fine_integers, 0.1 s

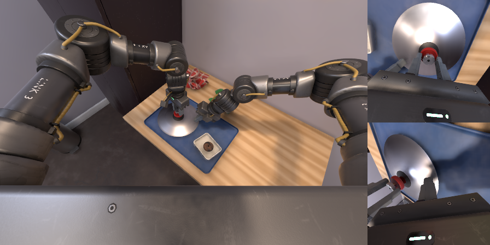R 506 -66 29, 13 52 -85, -17 -83 -53, 0. L 528 28 76, 0 0 -100, 75 66 0, 35. Base. Head 0 58. Camera 116 0 628, 53 0 -85, 0 -100 0
50642,-6613,2885,-25681,2728,-978,0,52847,2849,7590,-13033,-28581,9,3529,0,0,0,11,10182

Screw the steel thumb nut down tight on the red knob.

50650,-6532,1985,-25782,2740,-952,0,52970,2882,7506,-5673,-30904,6,3529,3,1,-2,16,10181
